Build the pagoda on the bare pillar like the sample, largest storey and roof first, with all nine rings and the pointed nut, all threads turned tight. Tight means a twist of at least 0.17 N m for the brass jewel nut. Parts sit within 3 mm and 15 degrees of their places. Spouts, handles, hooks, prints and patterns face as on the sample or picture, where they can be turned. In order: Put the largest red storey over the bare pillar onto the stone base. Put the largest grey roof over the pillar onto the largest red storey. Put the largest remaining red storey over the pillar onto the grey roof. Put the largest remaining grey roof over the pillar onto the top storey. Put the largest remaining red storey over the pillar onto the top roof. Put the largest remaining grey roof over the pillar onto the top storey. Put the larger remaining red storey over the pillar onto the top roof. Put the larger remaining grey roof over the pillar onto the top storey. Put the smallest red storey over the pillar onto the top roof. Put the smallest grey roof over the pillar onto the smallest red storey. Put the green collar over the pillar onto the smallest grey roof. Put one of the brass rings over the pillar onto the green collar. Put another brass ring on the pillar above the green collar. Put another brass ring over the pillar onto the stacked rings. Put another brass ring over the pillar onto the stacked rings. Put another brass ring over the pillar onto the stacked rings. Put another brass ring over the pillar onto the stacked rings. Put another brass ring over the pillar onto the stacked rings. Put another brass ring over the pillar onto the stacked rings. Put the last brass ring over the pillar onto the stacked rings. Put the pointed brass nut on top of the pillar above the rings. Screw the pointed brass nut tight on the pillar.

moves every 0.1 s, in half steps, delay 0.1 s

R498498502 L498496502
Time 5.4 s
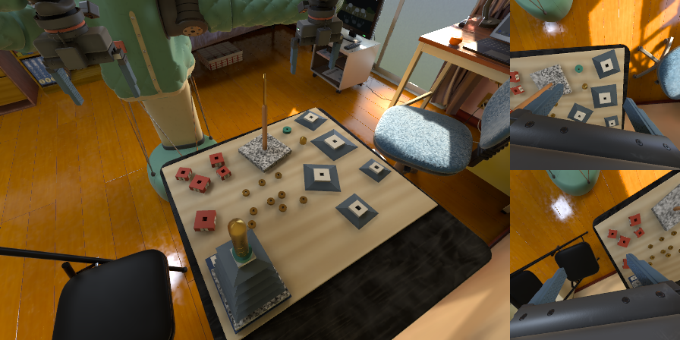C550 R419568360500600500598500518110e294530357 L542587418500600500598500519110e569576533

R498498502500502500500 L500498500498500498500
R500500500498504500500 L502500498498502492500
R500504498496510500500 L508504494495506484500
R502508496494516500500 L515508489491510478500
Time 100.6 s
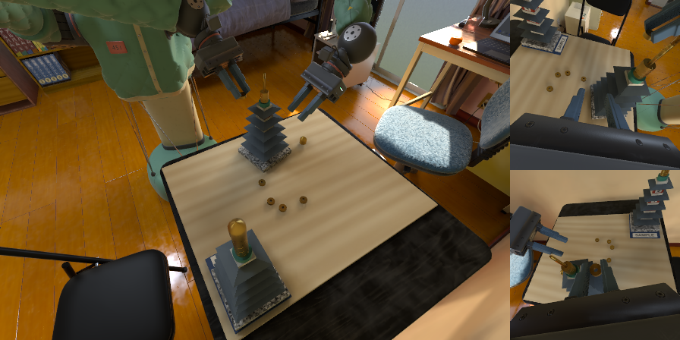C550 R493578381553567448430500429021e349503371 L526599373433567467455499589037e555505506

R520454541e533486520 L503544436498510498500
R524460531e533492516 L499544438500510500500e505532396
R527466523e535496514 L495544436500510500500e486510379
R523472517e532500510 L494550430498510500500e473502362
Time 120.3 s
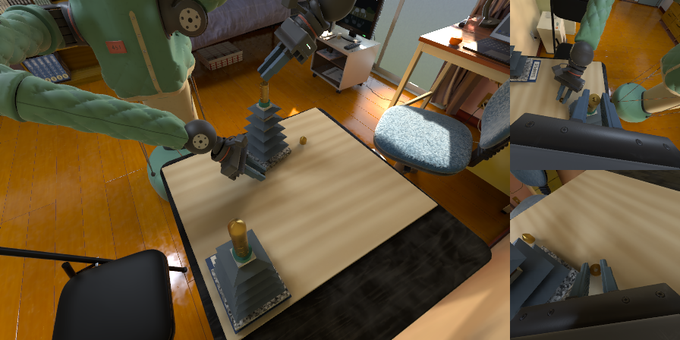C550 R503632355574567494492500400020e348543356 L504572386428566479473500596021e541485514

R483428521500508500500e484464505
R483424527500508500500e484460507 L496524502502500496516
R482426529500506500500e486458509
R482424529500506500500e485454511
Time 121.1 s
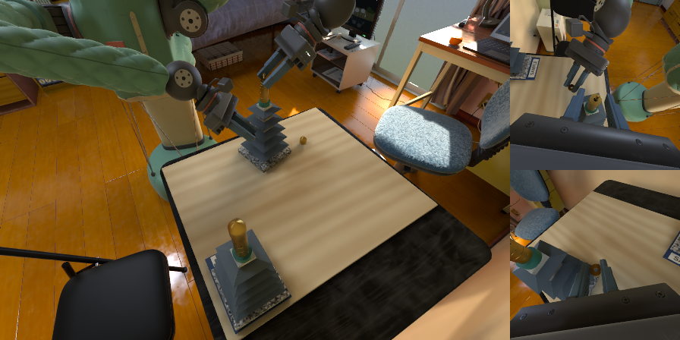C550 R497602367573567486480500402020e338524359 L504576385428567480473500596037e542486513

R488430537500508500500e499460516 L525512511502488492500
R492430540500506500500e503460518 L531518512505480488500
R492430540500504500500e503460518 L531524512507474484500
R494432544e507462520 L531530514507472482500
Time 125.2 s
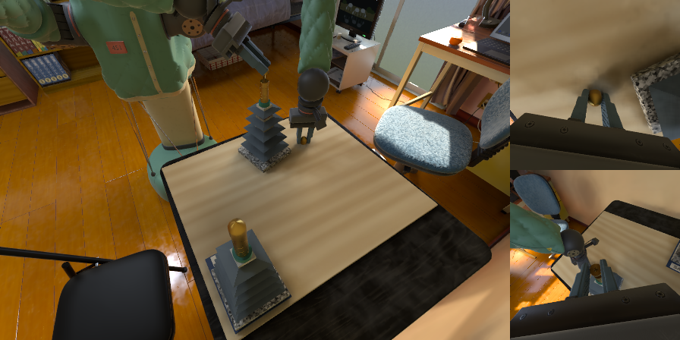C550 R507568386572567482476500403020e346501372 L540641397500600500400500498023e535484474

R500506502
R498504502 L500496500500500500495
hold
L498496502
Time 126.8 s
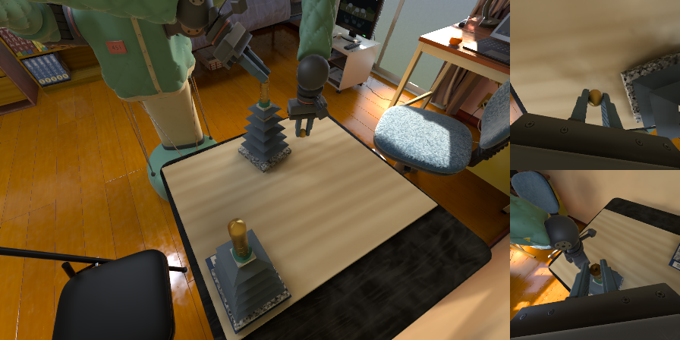C550 R507574386572567482476500403020e347503371 L537630397500600500401500487023e539485485

L478414499502464500500e512506547
R498496502 L480416501502464500500e504500540
L484416501500462500500e494490530
L484410501500462500500e498492534
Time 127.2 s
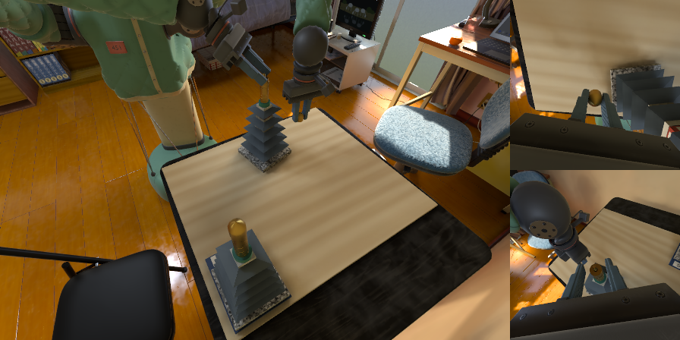C550 R507574386572567482476500403037e347504371 L533613396500600500408500461023e539483498

R490498503498502500500 L484412503500462500500e502500534
R482500507498504498500 L484414505500462500500e506506534
R467506512498508496500 L482414505500462500500e493494524
R455514518498514496500 L480416503500464500500e493492518
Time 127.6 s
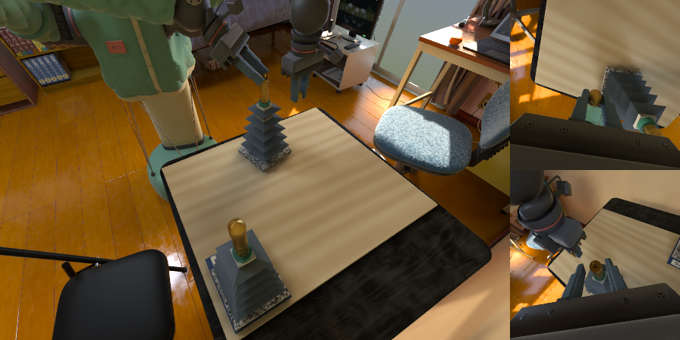C550 R504574386572566480474500404037e346503371 L530595397500600500423499436023e538480508

R449530523498522494500 L476414501500462500500e495496516
R450546531498528494540 L474418503500462500500e503504514
R462558534496528494540 L466424498502464500500e510514505
R470564535496528494540 L456428492502462500500e504504492
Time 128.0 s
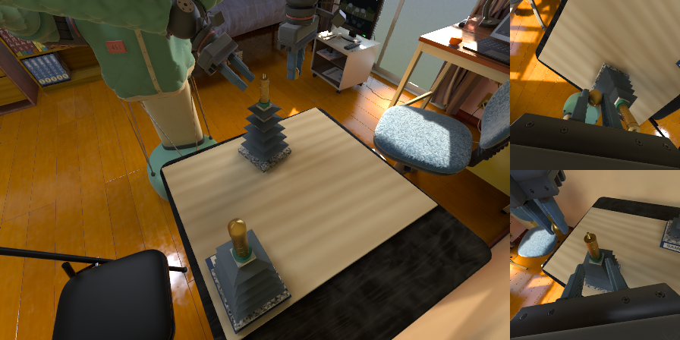C550 R494582392570563467458500409049e343504369 L525577397500600500444500417023e535478515

R480570529496530492540 L443444483500462500500e501500476
R485570525494530492532 L431460478500464500500e494490462
R493574522494528494500 L427480474500466500500e502500452
R503570516494528494500 L431492474500468500500e503500446
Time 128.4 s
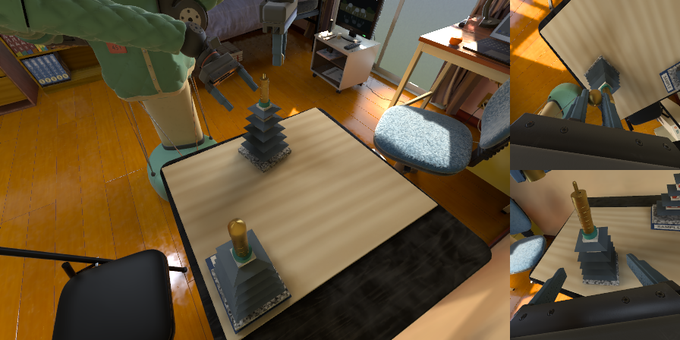C550 R491597397565558451440500420110e353514367 L513567393500600500468500405023e534477514

R512566509494526494500 L441502477500476502500e509508448
R514552501494522496500 L453504482498486502500e514516455
R512536497496514498500 L469504488498494500500e514518465
R510522497498508498500 L482500495500498500500
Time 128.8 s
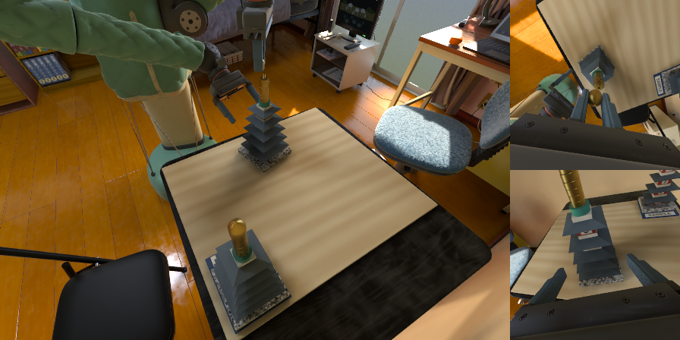C550 R494611398557553438427500432110e369523369 L502568388500600500483500401023e535477505

R504510496 L490498499
R502504498
R500500500
L498496502
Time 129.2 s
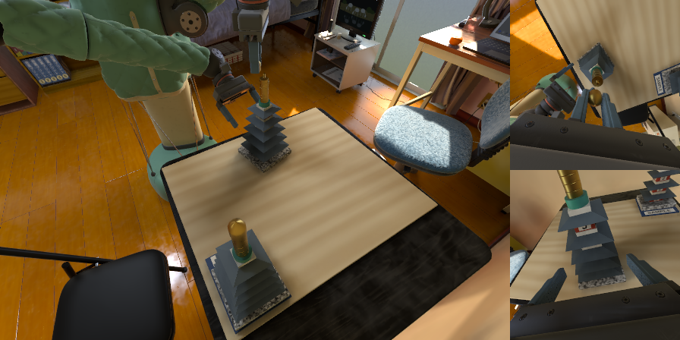C550 R495614397556553436425500434110e372527369 L500568387500600500484500401023e535478504

hold
hold
R502496494 L504498500
R511496487 L512498499
R517498481 L518500499
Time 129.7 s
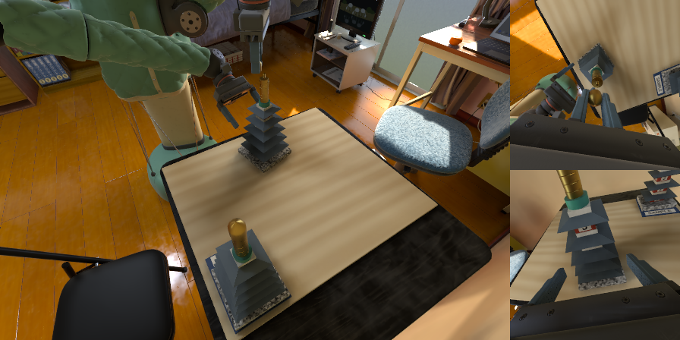C550 R496614396556553436425500434110e372527369 L501569387500600500484500401023e535478504

R521498477 L520502499
R519498477e508508500 L514500499
R515496481500500500500 L506498500
R509494488 L500498502
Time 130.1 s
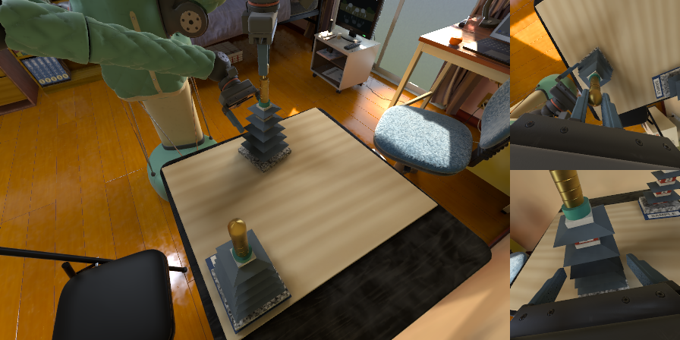C550 R500614391556553436425500434110e373528369 L505570386500600500484500401023e536479504

R504496494 L498502502
L496504502
L496506502
L498502502
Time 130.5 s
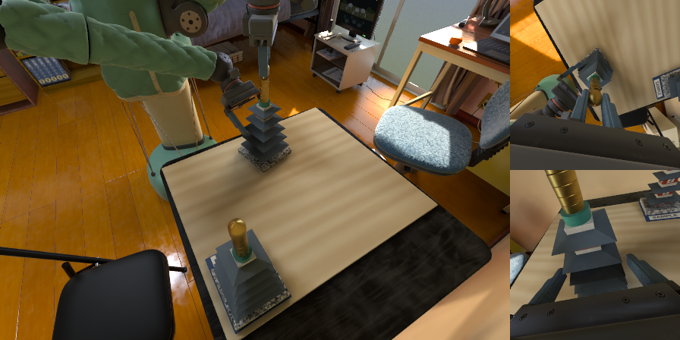C550 R502614390556553436425500434110e373528369 L505571386500600500484500401023e537479504

hold
hold
hold
R498496502500500500478 L496500502
L498502502498504500500
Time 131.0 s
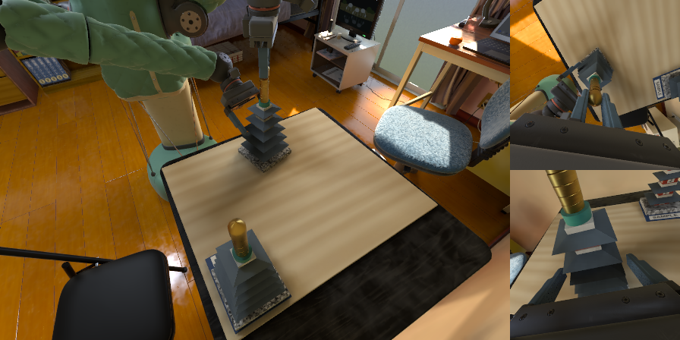C550 R502614390556553436425500434110e373528369 L505571386500600500484500401023e537480503

L498502502498526500500
L498498502500552500500
L498498502500576500500
L498498502500596500500e549564486
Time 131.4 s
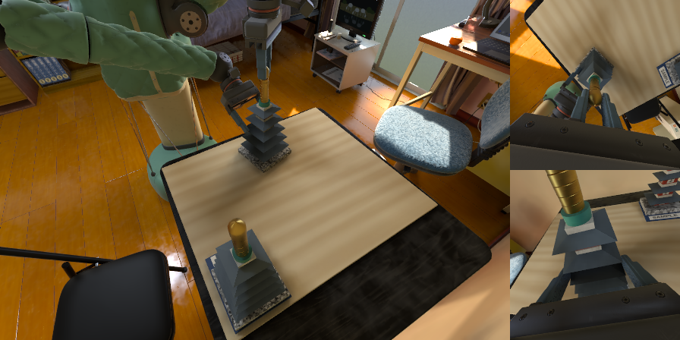C550 R502614390556553436425500434092e373528369 L505572386500600500458500409023e540483504

L498496502500604500500
L498494500500604500500
L496494500498602500500
L496494502498602500500e533556486
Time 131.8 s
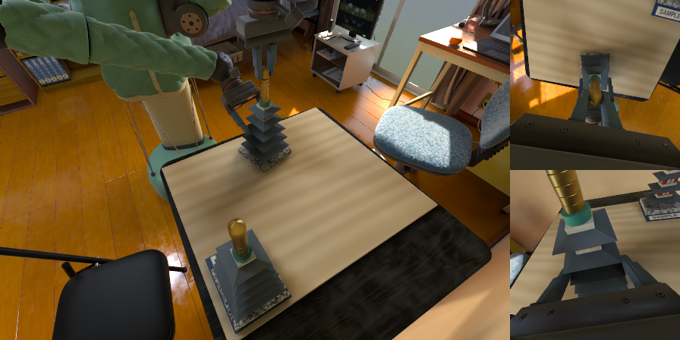C550 R502614390556553436425500434092e373528369 L505572386500600500407500463023e549495503

L496494502498606500500
L496494500500606500500
L496494502500606500500
L496494502500604500500e523544487
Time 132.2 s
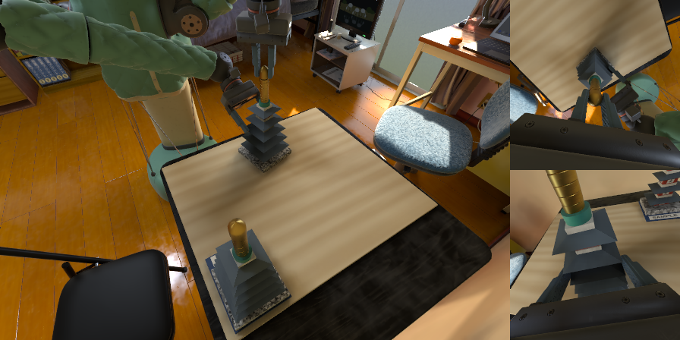C550 R502614390556553436425500434092e373528369 L505573386500600500412500548023e555507501

L496494502500604502500
L496494502500604502500
L496494502500606500500
L496494502500604500500
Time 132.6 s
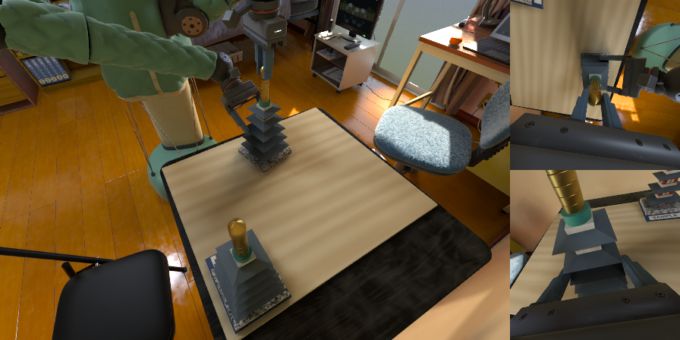C550 R502614390556553436425500434092e373528369 L505573386500600500462500592023e558513500

L496494502500604502500e513532487
L496494502500606502500
L496494502500604500500
L496494502500606500500
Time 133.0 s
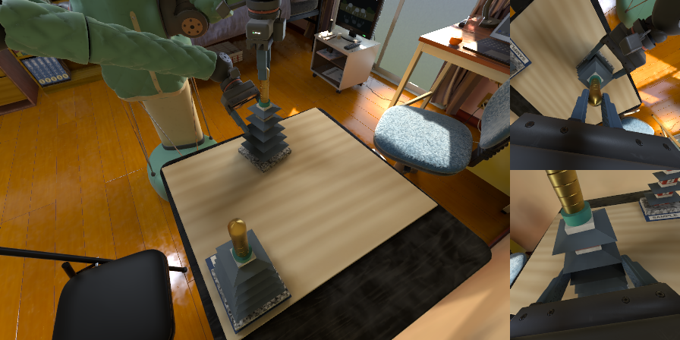C550 R502614390556553436425500434092e373528369 L505573386500600500537500593023e561518499

L496494502500606500500e509524488
L498494502500606500500
L498494502500604500500
L496494502500604500500e507520488
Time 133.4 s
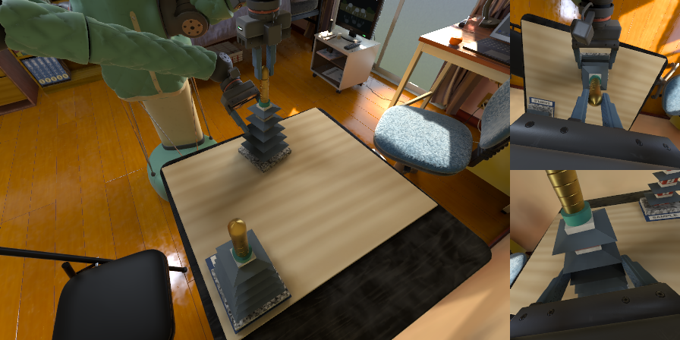C550 R502614390556553436425500434092e373528369 L505573386500600500592500540023e562522498

L496494502500588500500
L498494502500568500500
L498494502500538500500
L496494502500512500500
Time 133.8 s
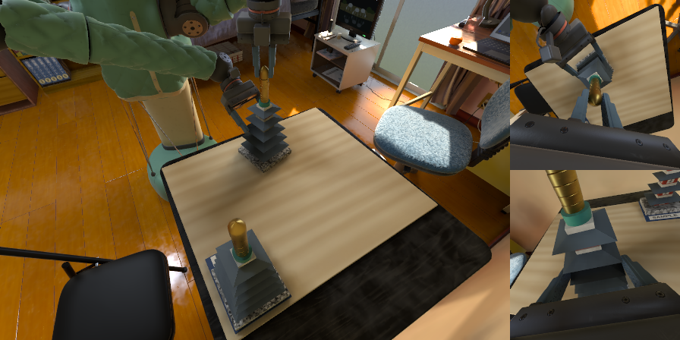C550 R502614390556553436425500434092e373528369 L505573386500600500598500482023e563525498

hold
hold
L496494502500492500510
L496494502500478500500
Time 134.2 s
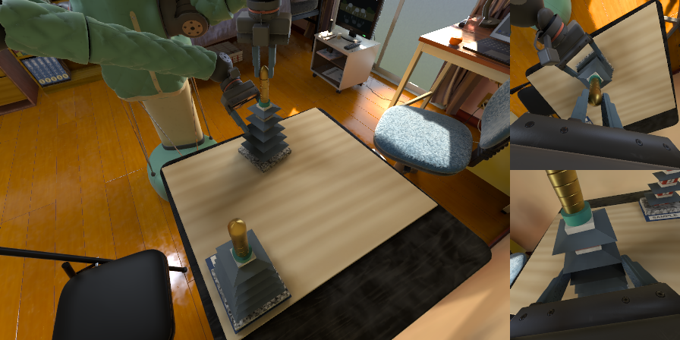C550 R502614390556553436425500434092e373528369 L505573386500600500598500481023e563525498

L496492502500442500500
L498494502500410500500e496492496
L498494502500396500500
L498494502500390500500
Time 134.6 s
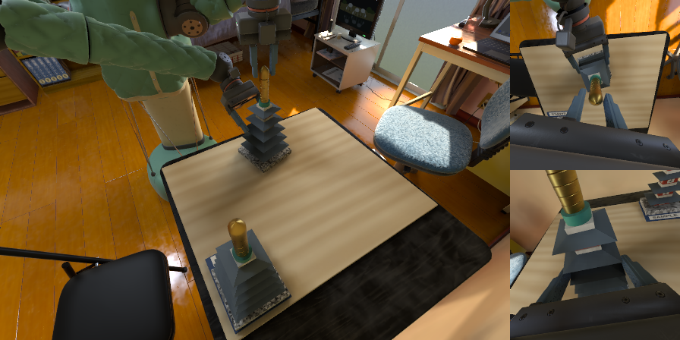C550 R502614390556553436425500434092e373528369 L505572386500600500596500528033e563523498

L498494502500390500500e494484498
L498496502500392500500
L498496502500392500500
L498496502500394500500e492482498
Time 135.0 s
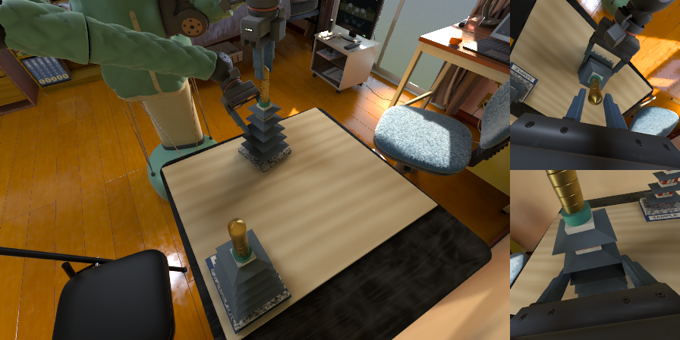C550 R502614390556553436425500434092e373528369 L505572386500600500546500589033e561519499

L498496500500392500500
L498498500500394500500
L498496502500390500500e490478497
L498496504500392500500
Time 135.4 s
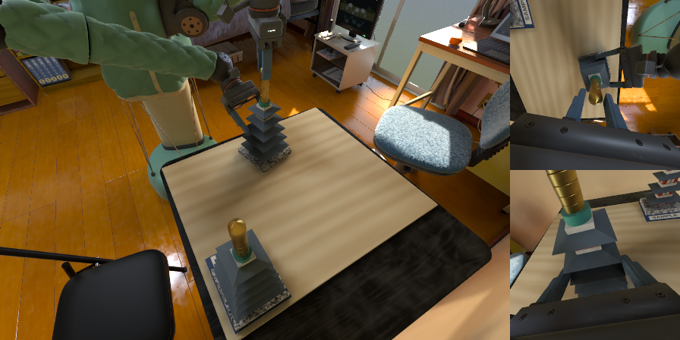C550 R502614390556553436425500434092e373528369 L505572386500600500468500595033e559514500

L498496502500392498500
L498496502500392498500e484470497
L496496502498394500500
L498496502498392500500
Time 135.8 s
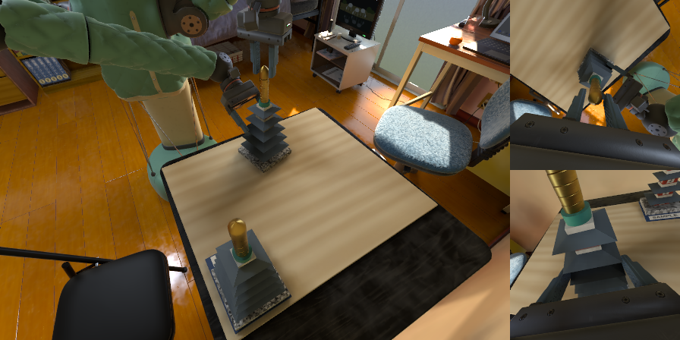C550 R502614390556553436425500434092e373528369 L505572386500600500409500542033e556507501

L498494502500394500500
L498496502500392500500e476460495
L498496502500392500500
L498496502500390500500
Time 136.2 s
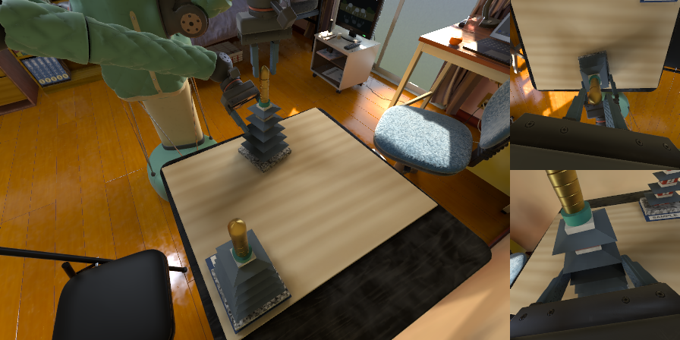C550 R502614390556553436425500434092e373528369 L505572386500600500407500465033e551499503

L496496502500392500500e464450492
L496496502500392498500
L498496502500394498500
L498496502500394500500
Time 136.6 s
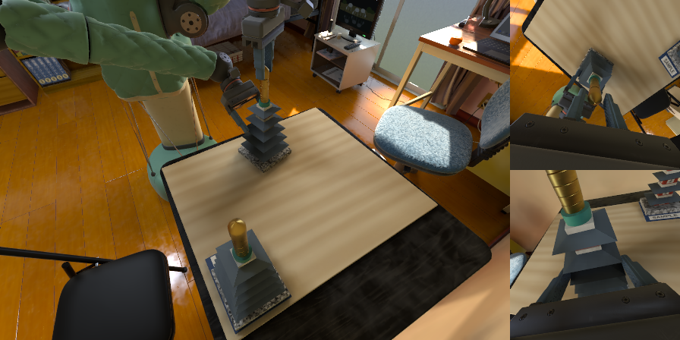C550 R502614390556553436425500434092e373528369 L505572386500600500461500408033e542487503

L498496502500392500500e449442483
L498496502500394500500
L498496502500392500500
L496496502500396500500e435446475
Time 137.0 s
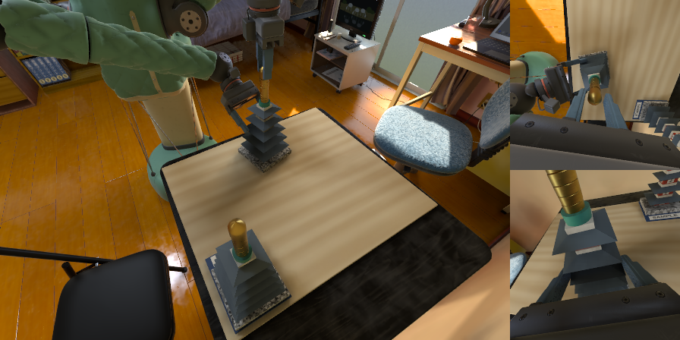C550 R502614390556553436425500434092e373528369 L505572386500600500538500408033e530472503

L496496502500410500500e477482481
L498496502500432500500e523520489
L502498502500462500500e531526490
hold
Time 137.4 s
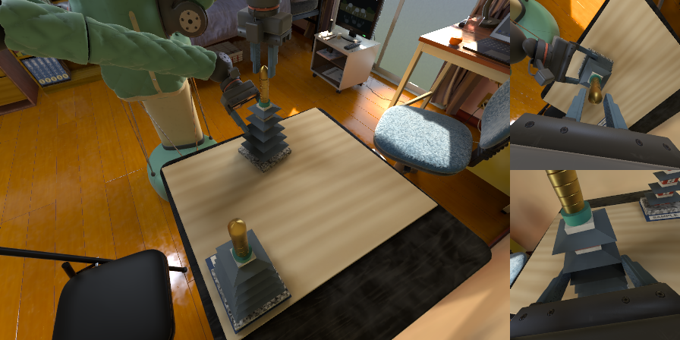C550 R502614390556553436425500434092e373528369 L505571386500600500584500446033e523466502

L496496502500498498500
L494496502500500498483
L496496502
hold
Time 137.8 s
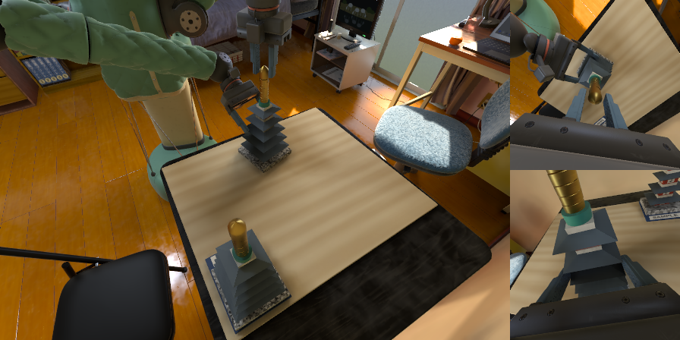C550 R502614390556553437425500434092e373528369 L505572386500600500585500448023e524467502

hold
L498496502500504500500
L498496502500526500492
L498496502500554500500e552548495
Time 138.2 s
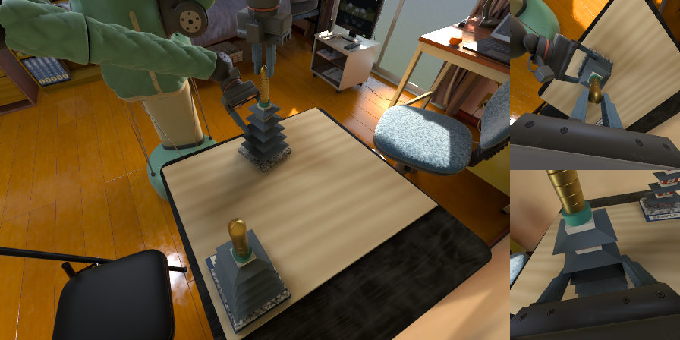C550 R502614390556553436425500434092e373528369 L505572386500600500584500445023e524467502

L498498502500582500500
L498498502500600500500
L498498502500606500500
L498498502500608502500
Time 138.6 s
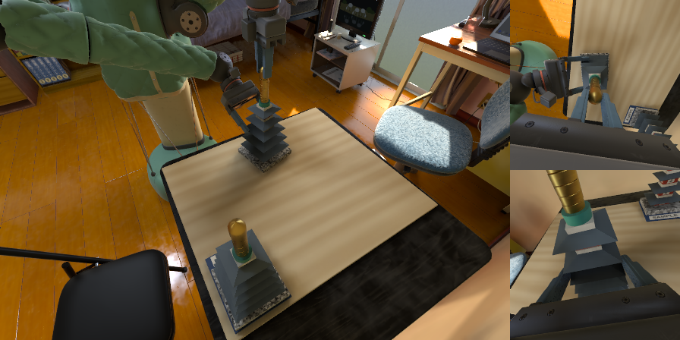C550 R502614390556553436425500434092e373528369 L505572386501600500527500404023e538481503

L498498502500610502500e561576489
L498498502500610500500
L498498502500610500500
L498498500500610500500e541564484
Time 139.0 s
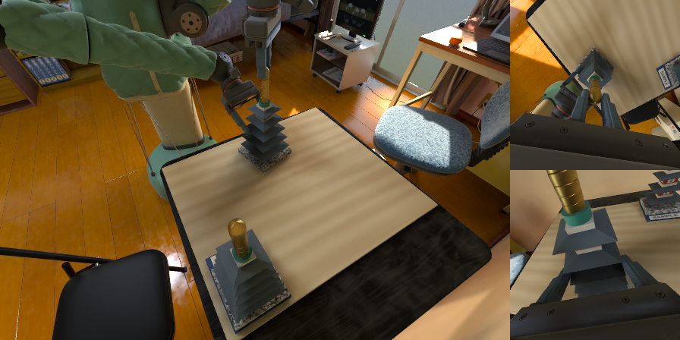C550 R502614390556553437425500434092e373528369 L505572386500600500458500409023e546491503

L498498500500608500500
L498498500500608500500
L498498500500608500500
L498498502500610500500e525546483
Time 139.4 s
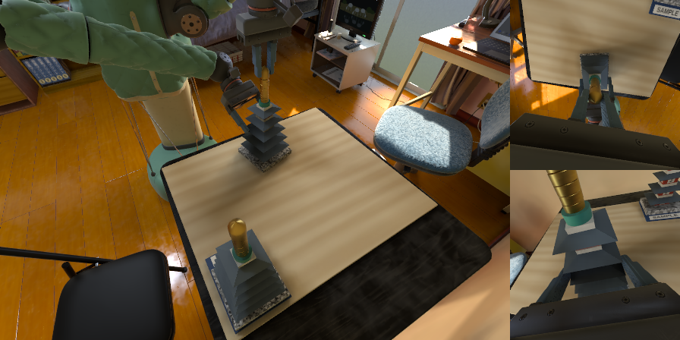C550 R502614390556553436425500434092e373528369 L505572386500600500405500467023e553503502

L498498502500610500500
L498498500500608500500
L496498500500608500500e515536483
L496498500500608500500
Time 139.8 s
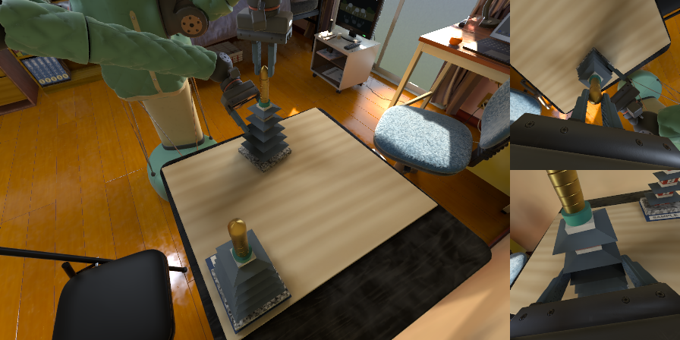C550 R502614390556553436425500434092e373528369 L505572386500600500411500547023e558511501

L496500500500606500500
L496500500500608500500e513530487
L496502502500610500500
L496502502500610500500
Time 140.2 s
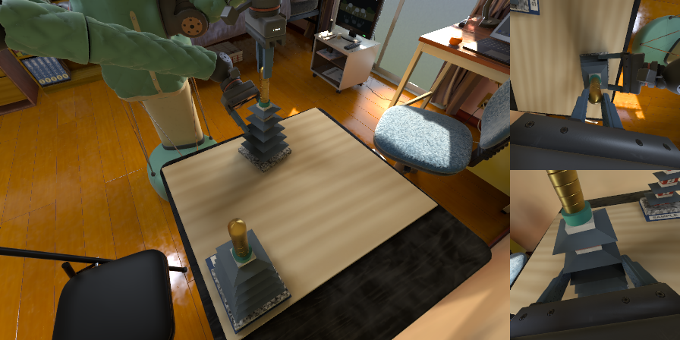C550 R502614390556553436425500434092e373528369 L506572386500600500481500598023e561518499

L496504502500608500500
L496504502500610500500e511528487
L496504502500610500500
L496504502500608500500
